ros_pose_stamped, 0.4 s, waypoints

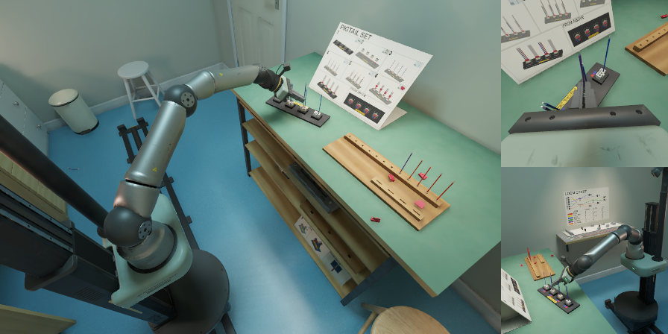R 807 240 82, 71 -41 -58, -50 -87 0, 2. Base. Camera 224 -435 697, 26 58 -77, 87 -49 -8
pose: {position: {x: 0.8069, y: 0.2399, z: 0.0818}, orientation: {x: 0.858, y: -0.229, z: 0.445, w: 0.118}}
gripper: {position: 0.0020}
base: {forward: 0.0000, left: 0.0000, turn_left: 0.000}

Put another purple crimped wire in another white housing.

pose: {position: {x: 0.8070, y: 0.2396, z: 0.0735}, orientation: {x: 0.858, y: -0.229, z: 0.445, w: 0.118}}
gripper: {position: 0.0000}
base: {forward: 0.0000, left: -0.0007, turn_left: 0.000}
